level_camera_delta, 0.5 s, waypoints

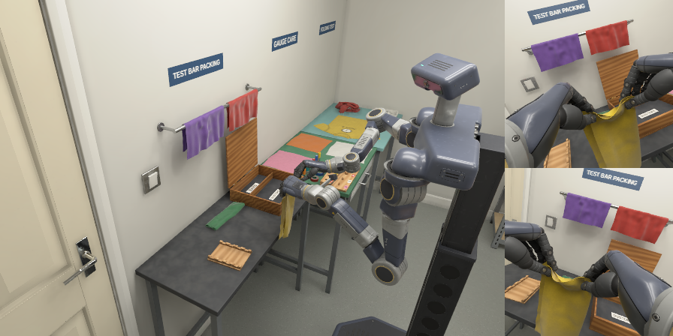R 201 762 1288, -64 75 -16, -73 -53 42, 0, tips 16 39 126, 23 53 126, 5 53 126, -13 47 121, -27 49 109. L 156 762 1209, -19 75 63, 73 54 -42, 0, tips 14 -39 126, 21 -52 126, 4 -51 126, -12 -47 121, -28 -49 110. Base. Camera 1831, 1 48 88, 100 -1 0

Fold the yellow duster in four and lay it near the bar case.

R499500498500500500501t502525490i497485495m500493496r500500500l500500500 L499500498500500500500t503475490i499514495m501507496r500500500l500500500 B500470500
